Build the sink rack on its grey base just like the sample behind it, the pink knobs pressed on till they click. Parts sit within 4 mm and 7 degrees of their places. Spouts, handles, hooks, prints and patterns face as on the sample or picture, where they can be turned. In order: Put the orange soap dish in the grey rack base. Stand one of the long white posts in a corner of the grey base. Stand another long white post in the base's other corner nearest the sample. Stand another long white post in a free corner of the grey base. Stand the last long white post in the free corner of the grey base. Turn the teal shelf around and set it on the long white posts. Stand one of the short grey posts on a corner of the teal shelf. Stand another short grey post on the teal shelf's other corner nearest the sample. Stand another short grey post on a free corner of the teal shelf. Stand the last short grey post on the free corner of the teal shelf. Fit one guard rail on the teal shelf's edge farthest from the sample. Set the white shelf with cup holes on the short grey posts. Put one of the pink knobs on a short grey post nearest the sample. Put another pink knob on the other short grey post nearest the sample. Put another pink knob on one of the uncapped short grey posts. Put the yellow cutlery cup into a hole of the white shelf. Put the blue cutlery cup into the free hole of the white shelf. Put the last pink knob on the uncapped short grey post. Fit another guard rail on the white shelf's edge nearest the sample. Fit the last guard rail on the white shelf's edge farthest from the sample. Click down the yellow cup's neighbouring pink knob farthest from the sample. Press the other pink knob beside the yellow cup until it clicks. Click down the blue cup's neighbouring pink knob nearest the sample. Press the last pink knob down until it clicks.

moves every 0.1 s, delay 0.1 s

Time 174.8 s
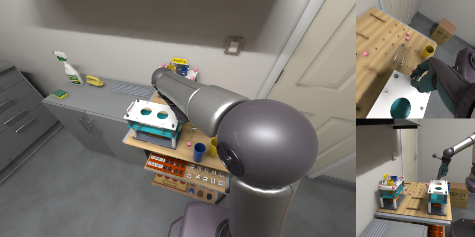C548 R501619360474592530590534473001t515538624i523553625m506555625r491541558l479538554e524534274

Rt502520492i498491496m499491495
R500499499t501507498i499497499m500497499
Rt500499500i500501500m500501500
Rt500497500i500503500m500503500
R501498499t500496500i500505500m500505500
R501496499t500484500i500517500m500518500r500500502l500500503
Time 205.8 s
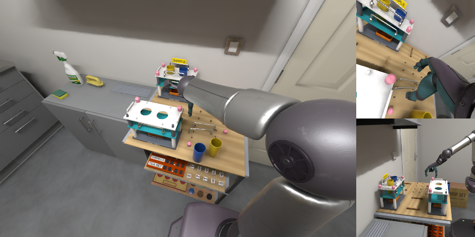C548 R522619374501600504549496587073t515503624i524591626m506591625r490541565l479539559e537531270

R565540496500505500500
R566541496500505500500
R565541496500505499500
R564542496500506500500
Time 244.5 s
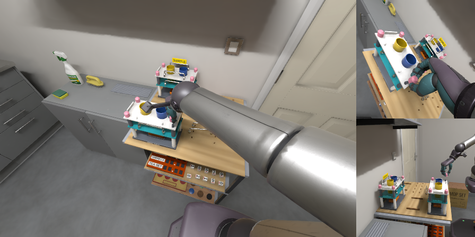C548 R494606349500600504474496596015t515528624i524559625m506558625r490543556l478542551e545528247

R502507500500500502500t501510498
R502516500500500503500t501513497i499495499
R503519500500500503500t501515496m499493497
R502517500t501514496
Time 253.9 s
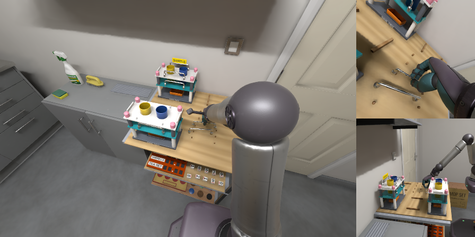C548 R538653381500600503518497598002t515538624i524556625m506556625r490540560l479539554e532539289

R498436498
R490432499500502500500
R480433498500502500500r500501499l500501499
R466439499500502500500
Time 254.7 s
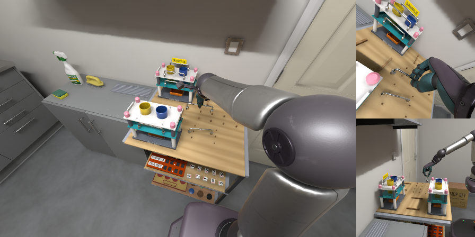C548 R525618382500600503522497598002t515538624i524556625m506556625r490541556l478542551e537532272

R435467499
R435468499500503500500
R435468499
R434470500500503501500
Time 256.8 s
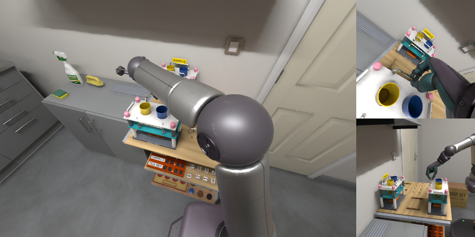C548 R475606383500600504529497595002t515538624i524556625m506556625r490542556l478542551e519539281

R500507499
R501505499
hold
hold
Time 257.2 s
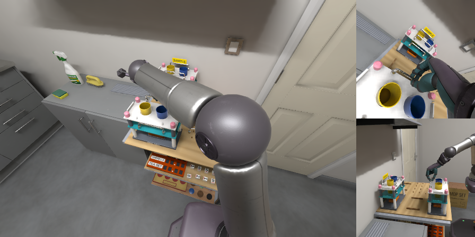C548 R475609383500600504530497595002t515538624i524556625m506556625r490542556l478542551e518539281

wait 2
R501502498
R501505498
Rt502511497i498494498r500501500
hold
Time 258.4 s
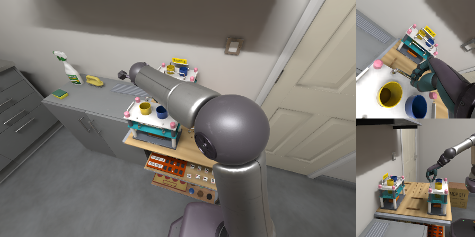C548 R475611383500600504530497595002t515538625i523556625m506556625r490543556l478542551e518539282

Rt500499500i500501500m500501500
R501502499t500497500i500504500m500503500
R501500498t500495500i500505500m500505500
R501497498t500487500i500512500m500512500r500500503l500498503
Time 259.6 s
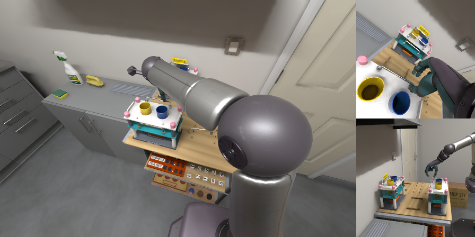C548 R488605380500600504528496596030t514524625i524569625m506569625r490541564l478540557e526534275

R573511484500494499500r500499501l501500501
R573513484500494500500r500499501
R571519485500495500500
R567527485500495500500l500499501
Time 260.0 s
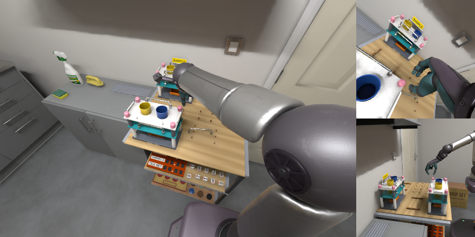C548 R510608376500600504522496598030t514524625i524569625m506569625r490540566l479540559e536531267

R555540488500494500500
R542552490500494499500
R526563494500494499500
R514569496500495499500
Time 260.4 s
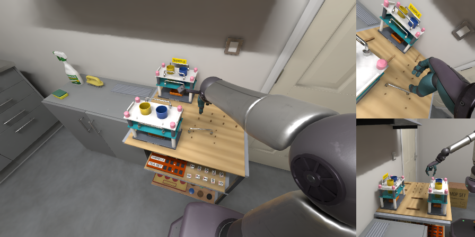C548 R528619372500600504515496599030t514524625i524569625m506569625r490540566l478539560e540530264

R506569497500496500500
R502564498500496500500
R500550498
R500535498
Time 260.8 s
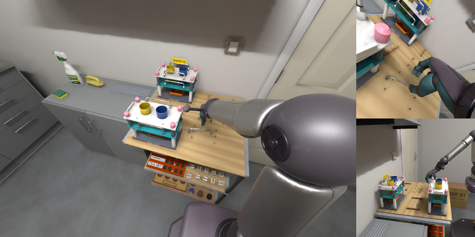C548 R532640372500600503510497599030t514524625i524569625m506569625r490540566l478539560e537533275

R501521498
R501512498
R501506499
hold
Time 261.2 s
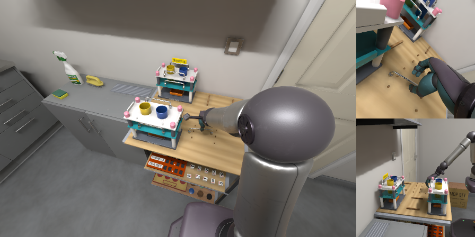C548 R532650371500600503509497600030t514524625i524569625m506569625r490540566l478539560e533535281

hold
hold
hold
R500504499t501506500i500495500m500495500
R500509500
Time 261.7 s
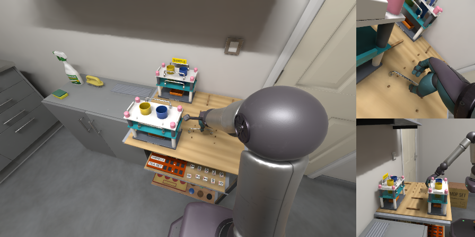C548 R532651371500600503509497600029t515524625i524569625m506569625r490540566l478539560e532535281

R500512500500501500500t500505500i500495500m500496500
R501512500t501510498i500496499m500496499r500500499l501500499
R501510499t500501500i500499500m499500500r500501500l501500500
R501507499m500500501
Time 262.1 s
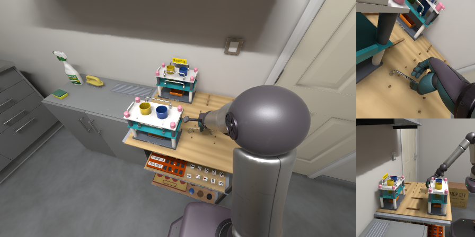C548 R532654372500600503510497599013t516534624i524562625m506563625r490540565l479539559e530537284

Rm500501501r500500501
R501502499
hold
hold
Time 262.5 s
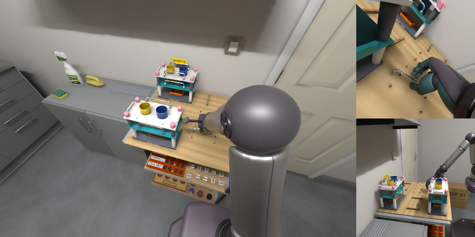C548 R532656372500600503510497599018t515531625i524563625m506564626r490540566l479539560e528538285

hold
Rt500506500i500495500m500494500
hold
Rt500506500i500495500m500494500
Rt500506500i500495500m500494500
Rt500505500i500495500m500494500
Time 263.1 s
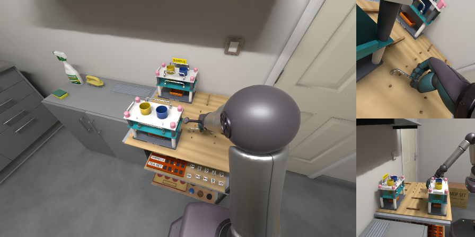C548 R532656372500600503510497599007t515536625i524558625m506558626r490540566l479539560e528538285

Rt500500499m500499499
Rt500507498i499498499m500497498r500500499l500500499
Rt501512496i499497498m500495497r500500497l500500498
R500498499t501515495i499496498m499494497l500500497
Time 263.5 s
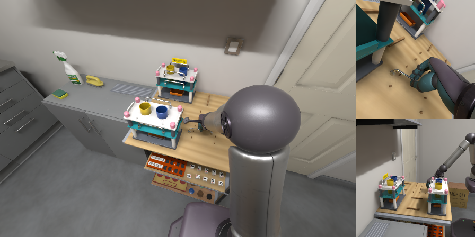C548 R532656372500600503510497599004t515536625i524555626m506556626r490540566l479539560e528538285

R500492499i499495498r500500497l501500497
R500483499t501512496i499494498m499493497r500500497
R501468499r500500497l501501497
R501454499r500500497
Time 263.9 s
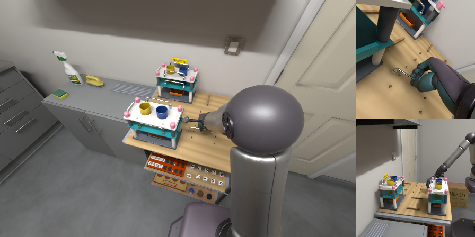C548 R532654372500600503510497599002t515539625i524556625m506556626r490540562l479539556e529537284

R501439499500501500500
R501430499500502500500r500501497l500500498
R501424498500504500500
R500422498500504500500
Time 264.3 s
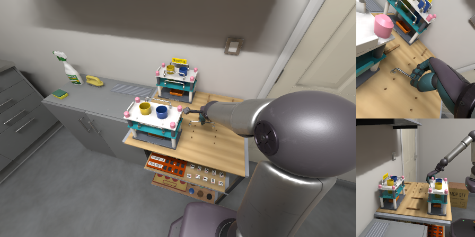C548 R532638372501600503511497599002t515538625i524556625m506556626r491540559l479540553e537532274

R499421498500504500500r499501498l500501499
R497422497500504500500
R485427495500505500500
R471436491500505501500m500494497r500502499l500501499
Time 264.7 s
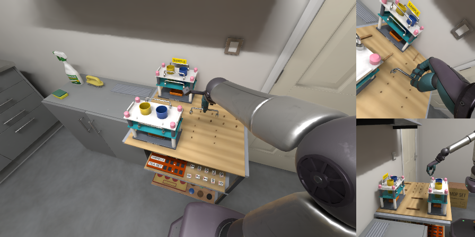C548 R532614372501600503515496599002t515538625i524556625m506556626r490541557l479541552e541529261

R453453487500505500500
R440470483500504500500
R431485481500504500500
R427494480500504500500
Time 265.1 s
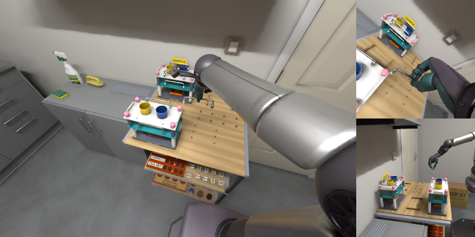C548 R520598369501600503520497598002t515538625i524556625m506556626r490543556l478542551e542529256

R426499480500505500500
R425501480500505500500
R425503480500505500500
R426504480500504501500
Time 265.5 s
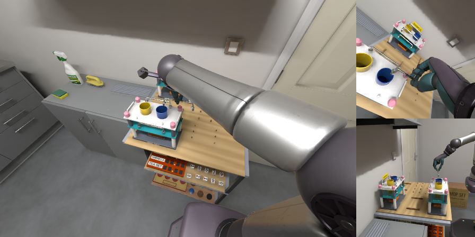C548 R497596363501600503525497597002t515538625i524556625m506556626r490543556l478542551e538529260

R430509481500503501500
R438514483500503501500e468509519
R454518487
R472518491
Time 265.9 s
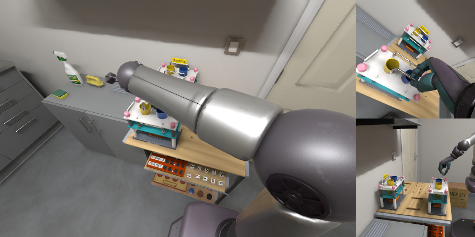C548 R474599358501600503529497596002t515538625i524556625m506556626r490543556l478542551e530531267

R487514495
R496510498
hold
hold
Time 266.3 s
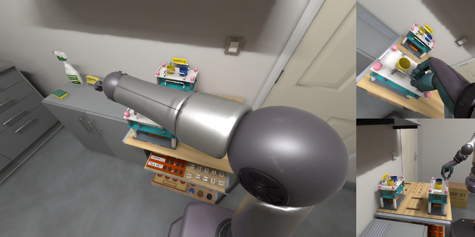C548 R467604356501600503530497595002t515538625i524556625m506556626r490543556l478542551e526533269

R501501499
hold
hold
R501499499
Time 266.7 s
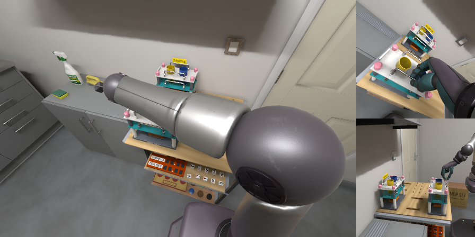C548 R467605356501600503530497595002t515538625i524556625m506556626r490543556l478542551e525533269

hold
R501501499501499500500
R501504499501498499500
R501507499501497499500
R500508499
R501508499
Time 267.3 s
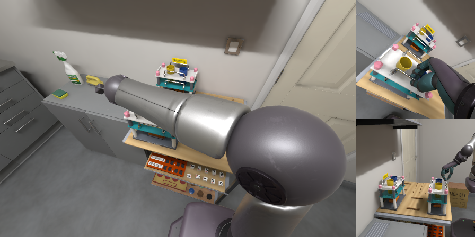C548 R467606356501600504529496596002t515538625i524556625m506556626r490543556l478542551e525533269

R501508499
hold
hold
hold
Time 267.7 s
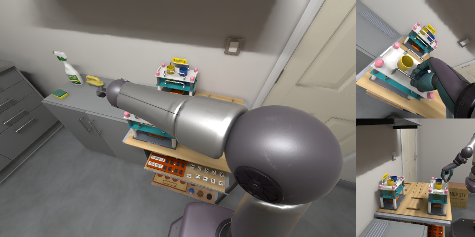C548 R467609356501600504527496596002t515538625i524556625m506556626r490543556l478542551e525533270

hold
R501503499
R501505499
R501505499
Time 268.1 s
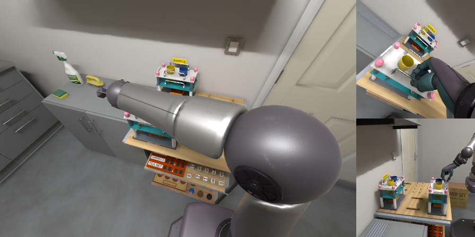C548 R467609356501600504527496596002t515538625i524556625m506556626r490543556l478542551e525533270

hold
hold
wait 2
R501502499t500506498i499497499m500497499
R501504499t501500500i500499500m500499500
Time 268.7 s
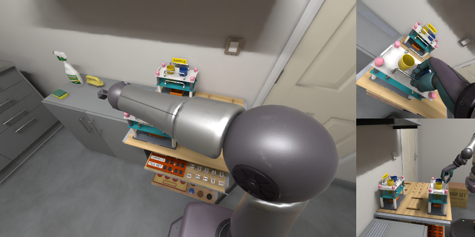C548 R467610356502600504527496596002t515538625i524556625m506556626r490543556l478542551e525533270

Rt500498500i500502500m500502500
Rt500496500i500504500m500504500
R500500499t500490499i501511499m500511499r500499502l500499501
R500497499i500508500m500509500r500497503l501497503
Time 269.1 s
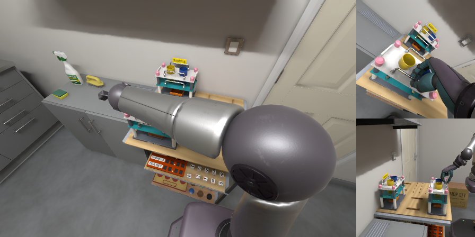C548 R467612356502600504527496596007t515536625i524558625m507558626r490543556l478542551e524533270

R500493498t500495500m500505500r500498506l501498505
R501488498r500499504
R501481499l500500502
R501476499r500500502l500500502
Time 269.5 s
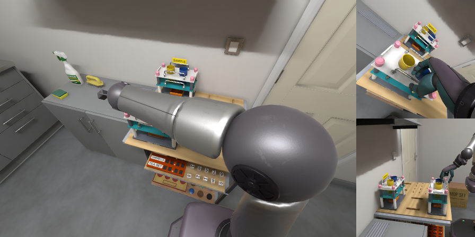C548 R467610356501600504527496596024t515528624i524566625m507566626r490540561l479539555e525533270

R501476499
R501480499r500500502l500500502
R501487499r500500502
R501492499r500500502l500500502
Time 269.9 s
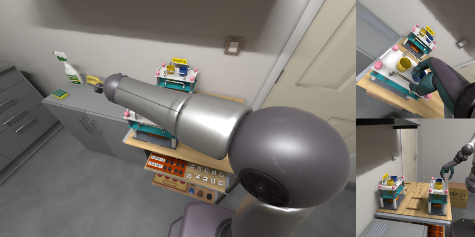C548 R467604356502600504527496596023t515528625i524566625m507566626r490540563l478539557e526533269

Rr500500502l501500502
hold
hold
hold
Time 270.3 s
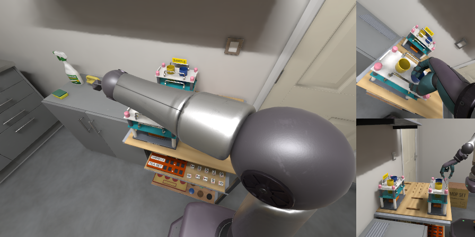C548 R467602356501600504527496596023t515528625i524566625m507566626r490540566l479539560e526532268

Rt504502500i500504501m500501500
Rt527514497i502522501m500512503r500499507l500500501
Rt546533485i503553490m500545502r498507532l499500514
Rt544549468i502563477m499563492r494547553l492521539
Rt518556458i500546476m498565476r490591531l482564536
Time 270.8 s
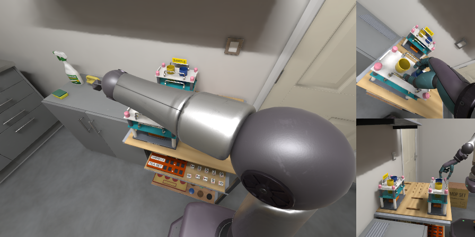C548 R467602356501600504527496596038t555550617i527606622m507598630r490542590l479538570e526532268

Rt494545464m498538479r493590498l481577510
Rt489524480i500507493r500554478l486555487
Rt493507496i499499501m499502498
Rt499493506i494478517m499480512r502496503l499503497
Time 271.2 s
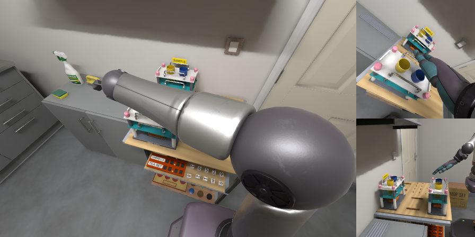C548 R467602356501600504527496596027t560602575i526639601m505648608r482640602l458616591e526532268

Rt494479513i490445527m499433516r502452520l502483509
Rt483465512i493423519m501405484r506410499l512442510
Rt470457501i498435505m502425456r507415460l519426479
Rt472464493m502467458r504454451l515446460
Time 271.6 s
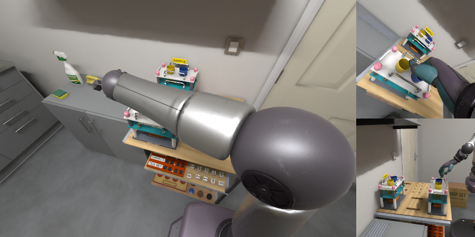C548 R467602356501600504527496596000t547575589i516572629m504559610r488565612l466574603e526532268

Rl510482467
Rt492492497i500497499m501498493
Rt497498498i500497499m501500495r500500494l501500495
R499497500t499499499l500500496
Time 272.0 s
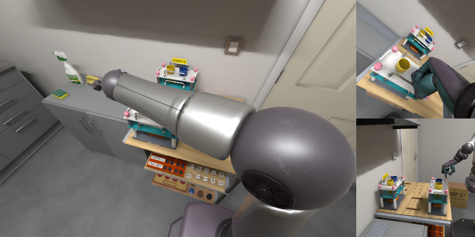C548 R467602356501600504527496596000t524546583i517550625m506543577r490540570l478538563e526532268

R496493500t499499499
R487493502502500500500t499499498
R474496505504500499500t499500498
R461503507506500498500t499500499
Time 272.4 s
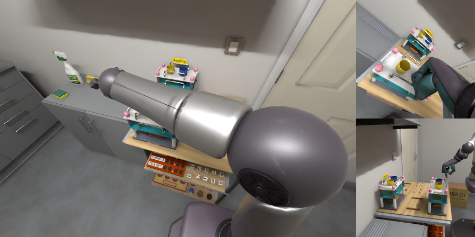C548 R465600357502600505528495596000t523544581i517547624m507544575r490540566l478538560e525533269

R450511509508501498500
R447517510508501498500t499500500i500501500
R449520509508501498500
R459520507507501499500
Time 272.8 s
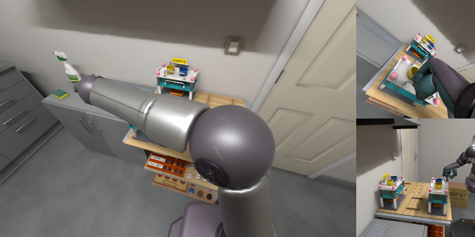C548 R450604360504599512528487595000t522544580i518546624m507544575r490540566l478538560e515537274

R471519505i500502501
R483516502503500500500i500502501
R493514501
R498513500
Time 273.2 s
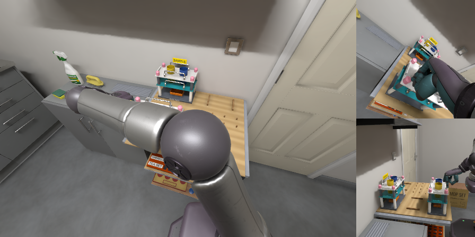C549 R441610356505598517528482594000t521544580i518547624m507544575r490540566l478538560e507544273

R500513499
R501514499
R501515499i499501500
R501519499
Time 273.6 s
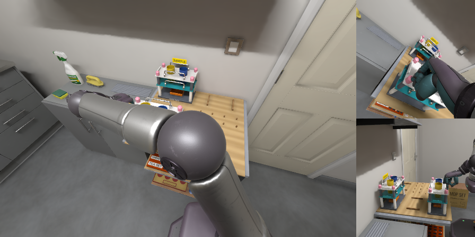C548 R440612363505598518528481594000t521544580i518547624m507544575r490540566l478538560e504544279

R501523499
R502524498
Ri499503501
R502523498
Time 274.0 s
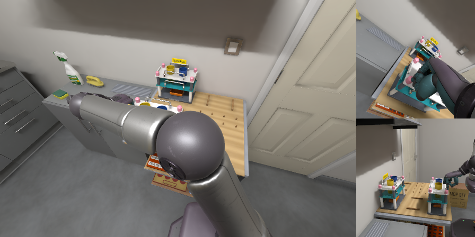C548 R439613363504598520529480594000t521543581i518545623m507544575r490540566l478538560e503544279

Ri499504501
hold
Ri499505502
hold
R502521499
R502516499i499506502
R502510499
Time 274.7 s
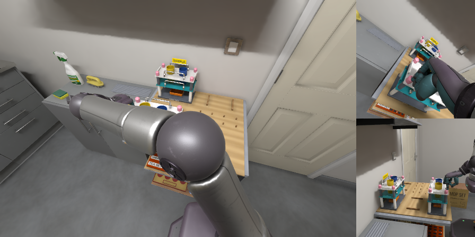C548 R439613363503598520528480594000t521544580i517547624m507544575r490540566l478538560e503544279

R502501500
R503495501
R504490503
R506486511
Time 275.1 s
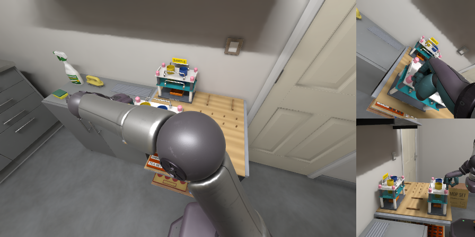C548 R440612363505598518528481594000t521544580i517549625m507544575r490540566l478538560e504544279

R509483522i500499500
R512486535i501497499
R515491547i501497499
R516496552
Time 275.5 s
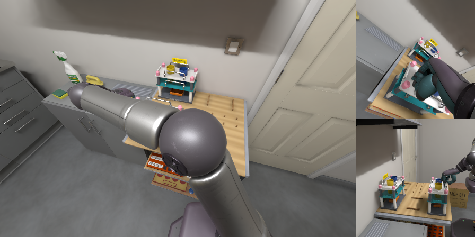C548 R442608368505598517528482594000t521544580i517550625m507544575r490540566l478538560e505544281

R516500552i500499500
R514504542
R510508529
R506510516
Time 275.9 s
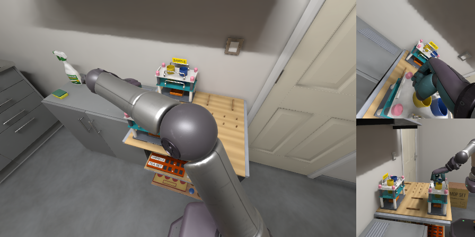C548 R447608384506598517528482594000t521544580i517548625m507544575r490540566l478538560e504549288

R503511507
R502512502
R501513500
R501514499
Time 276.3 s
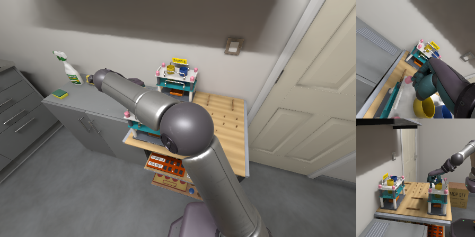C548 R448611388505598517528482594000t521544580i517548625m507544575r490540566l478538560e504551291

R501516498
R501520498
R501523498
R501524498i499502501
